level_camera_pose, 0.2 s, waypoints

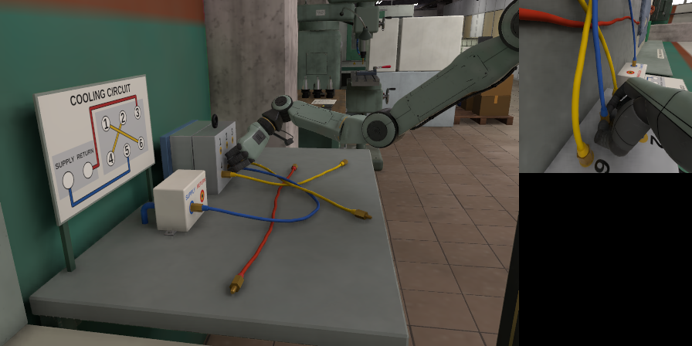R -108 387 1292, -75 62 22, -17 14 -98, 7, tips 24 37 129, 24 73 132, 8 55 75, -13 52 67. Base. Camera 1277, -1 30 95, 100 3 0
R473597573425562522483514402007t500500500i500500500m500500500r500500500 B500500500

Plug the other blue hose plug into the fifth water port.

R474596573425562522484514402009t500498499i500500499
